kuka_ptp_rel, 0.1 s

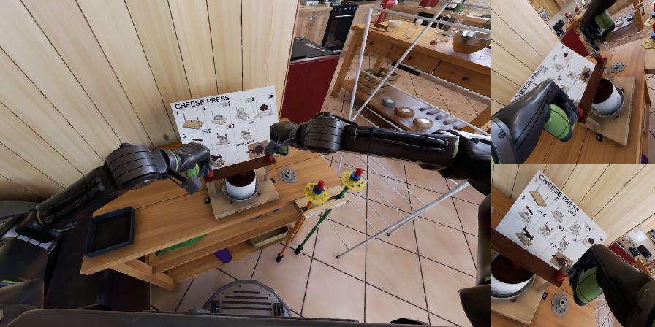R joints 89 43 -92 119 43 -62 66, 506 -76 209, 21 7 -97, 90 37 22, 0, tips 21 44 80, 16 55 127, 6 43 75, -10 40 66, -22 39 59. L joints 41 49 -41 139 39 -81 43, 414 130 200, 19 -9 -98, -89 40 -22, 0, tips 21 -44 80, 18 -44 122, 6 -44 75, -10 -40 66, -22 -39 60. Torso joints 437. Base. Head 2 49. Camera 98 4 604, 66 2 -75, 3 -100 0

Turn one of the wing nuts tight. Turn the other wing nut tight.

R: PTP_REL {A1 0.01, A2 0.00, A3 0.01, A4 0.06, A5 -0.02, A6 -0.05, A7 0.03}
L: PTP_REL {A1 -0.02, A2 0.03, A3 0.02, A4 0.06, A5 0.00, A6 -0.01, A7 0.02}
L: GRIP(0.1)
